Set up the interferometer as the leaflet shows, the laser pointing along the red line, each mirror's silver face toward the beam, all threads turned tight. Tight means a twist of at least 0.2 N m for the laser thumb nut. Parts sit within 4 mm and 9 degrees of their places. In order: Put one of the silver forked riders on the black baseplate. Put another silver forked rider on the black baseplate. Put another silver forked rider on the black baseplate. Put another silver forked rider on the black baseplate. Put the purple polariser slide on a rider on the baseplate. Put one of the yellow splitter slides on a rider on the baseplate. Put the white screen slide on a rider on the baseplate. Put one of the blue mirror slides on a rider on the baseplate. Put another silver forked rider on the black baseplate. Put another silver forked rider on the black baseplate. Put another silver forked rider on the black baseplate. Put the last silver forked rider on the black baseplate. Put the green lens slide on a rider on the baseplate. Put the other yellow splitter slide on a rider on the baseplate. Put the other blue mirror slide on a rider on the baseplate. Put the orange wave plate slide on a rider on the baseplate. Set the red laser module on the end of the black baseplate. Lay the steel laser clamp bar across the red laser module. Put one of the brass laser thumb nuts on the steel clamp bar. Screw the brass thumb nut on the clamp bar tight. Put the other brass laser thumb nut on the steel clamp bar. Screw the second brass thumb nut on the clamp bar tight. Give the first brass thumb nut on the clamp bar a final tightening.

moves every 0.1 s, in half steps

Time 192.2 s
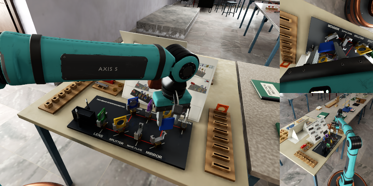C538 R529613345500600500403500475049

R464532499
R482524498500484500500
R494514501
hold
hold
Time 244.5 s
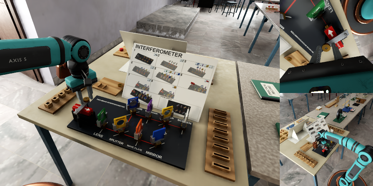C538 R448621383500600500440500420035

R498498498500356500500
R498498498498354500500
R500498500498354500500
R500498500498354500500
R500498498500362500500
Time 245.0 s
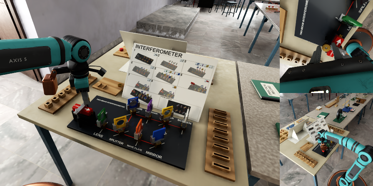C538 R448621383500600500538500408035

R498498498500402500500
R498498498500446498500
hold
hold
R498498498500500500500
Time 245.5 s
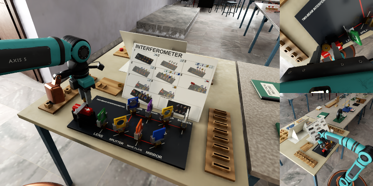C538 R448621383500600500574500433035

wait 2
R500498500500516500465
R500498500500536500500
R500498500500574500500
R498498498500608500500
R498498498500632500500
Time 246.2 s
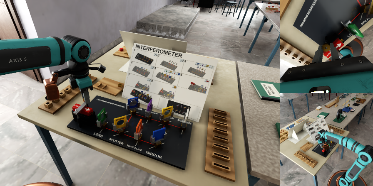C538 R448621383500600500548500412024

R498498498500644500500
R500498498500646500500
R500498498502646500500
R500498498502644500500
R498498498502644500500
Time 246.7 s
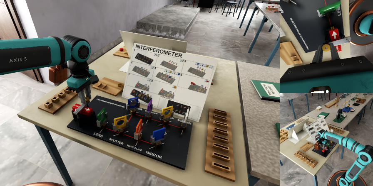C538 R448621383500600500450500413024

R498498498502646500500
R499498496502646500500
R499498496502646500500
R499498496502646500500
R499498496502646500500
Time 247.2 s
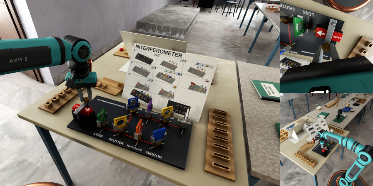C538 R448621383500600500400500499024

R499498496500646500500
R499498496500644500500
R499498496500644502500
R497498495500644502500
R496498497500646502500
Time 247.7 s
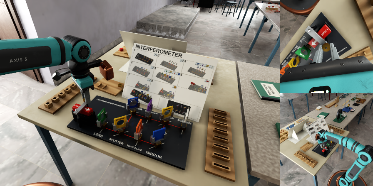C538 R449621383500600500447500585024

R496498497500646500500
R496498497500646500500
R496498497500646500500
R496498497502646500500
R496498497502646500500
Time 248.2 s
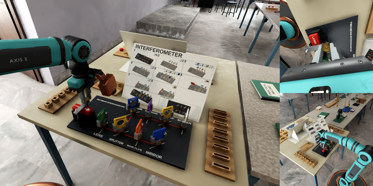C538 R449621383500600500547500588024

R496498497502644500500
R498498498502644502500
R498498498500644502500
R498498500500646502500
R498498500500638502500
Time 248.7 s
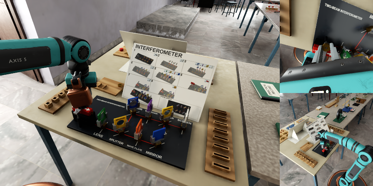C538 R448621383501600500600499506024

R498498500502600502500
hold
R498498500502520502500
hold
hold
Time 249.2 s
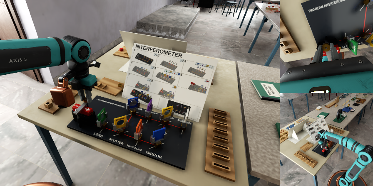C538 R448622383500600500593500462024

hold
R498498498500484500511
R498498498500464500500
R498498498500426500500
R498498498500392500500
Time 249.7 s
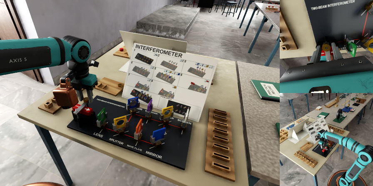C538 R448622383500600500598500478035

R498498500500368500500
R498498500500358500500
R500498500500354500500
R500498498500354498500
R498498498500354498500
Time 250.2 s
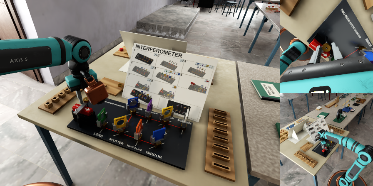C538 R448622383500600500573500569035

R498498498500354498500
R498498498500354500500
R500498498500354500500
R498498498500356500500
R498496498502356498500
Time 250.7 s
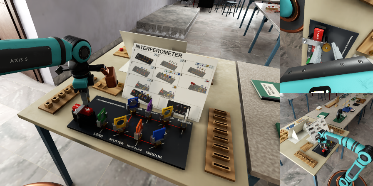C538 R448622383500600499478501597035

R498498498502356500500
R498498498502354500500
R500498500500354500500
R500498500500354498500
R500498500500356498500
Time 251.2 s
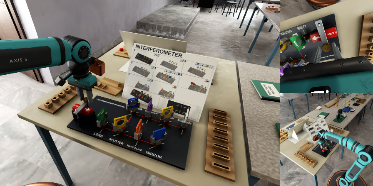C538 R448621383500600500405500531035

R498498498500356500500
R498498498500356500500
R498498498500354500500
R500498498500354500500
R500498498500354500500
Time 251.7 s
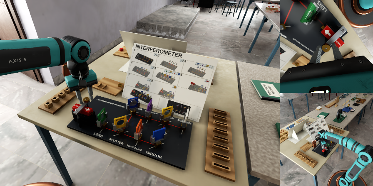C538 R448622383500600500425500434035

R500498500500354500500
R498498500498356500500
R498498500498356500500
R498498498498356500500
R500498498500354500500
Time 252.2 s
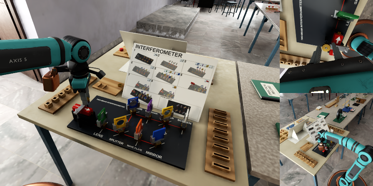C538 R448622383500600500518500402035

R498498498500362500500
R498498500500400500500
hold
hold
R500498498500496498500
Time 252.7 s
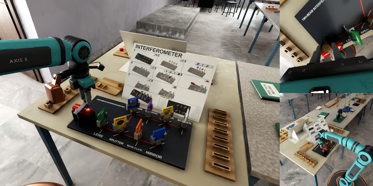C538 R448622383499600500574500432035

hold
hold
R498498498500500500500
hold
R498498500500508500465
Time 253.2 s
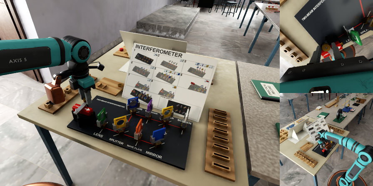C538 R448622383500600500574500433031

R498498500500524500500
R500498500500554500500
R500498498500592500500
R500498498500622500500
R500498498500640500500
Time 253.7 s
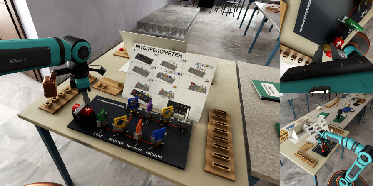C538 R448622383500600500530500405026

R500498498500644500500
R500498498500646500500
R500498498502646500500
R500498498502646500500
R499498496502646500500
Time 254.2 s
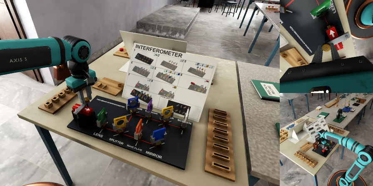C538 R448622383500600500433500425026

R499498496502646500500
R499498496502646500500
R499498496500646500500
R499498496500646500500
R499498496500646500500
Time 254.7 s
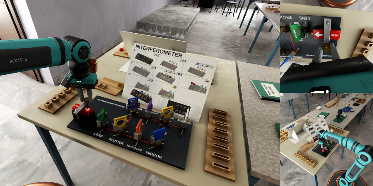C538 R448622383500600500402500519026

R499498496500646502500
R499498496500646502500
R497498495500646502500
R497498495500646500500
R496498497500646500500
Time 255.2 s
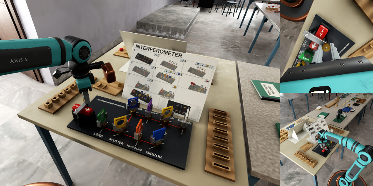C538 R449622383500600500466500594026

R496498497500646500500
R496498497500646502500
R496498497502646502500
R496498497502646502500
R496498497500646500500
